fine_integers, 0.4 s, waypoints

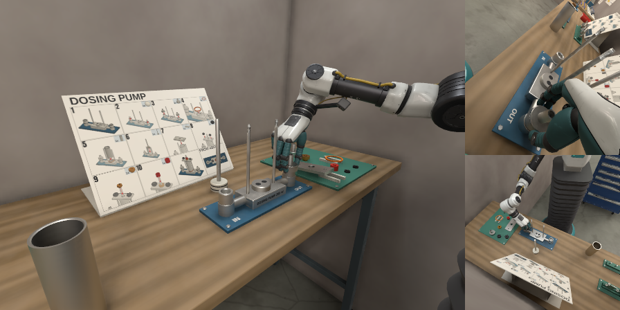R 443 -343 889, 0 0 -100, 39 92 0, 43, tips 15 17 125, 23 75 126, 6 76 126, -10 40 66, -22 39 59. Base. Camera 305 280 1133, 43 -84 -33, -89 -45 -1
44252,-34315,88944,6308,30749,34,4328,1491,1734,12453,2347,7507,12577,598,7617,12553,-978,4001,6572,-2161,3928,5934,0,0,0

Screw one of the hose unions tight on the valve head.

44314,-34278,88944,7440,30536,4,2309,1647,3544,12100,2314,6448,12397,611,6481,12351,-980,3996,6470,-2139,3910,5889,12,-5,1
